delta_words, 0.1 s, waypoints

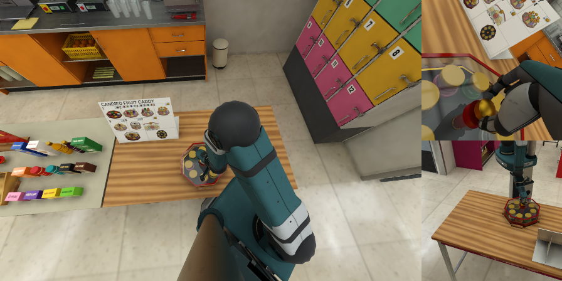R -49 800 230, 0 100 0, -61 0 79, 13, tips 9 27 125, 21 66 126, 6 45 70. Base. Head 40 66. Camera 927, 0 91 41, 100 0 0

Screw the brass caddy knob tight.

R right 1 up 1 tipaway 0 close 13t510515496i497486496m500500500 B500500500 E497499
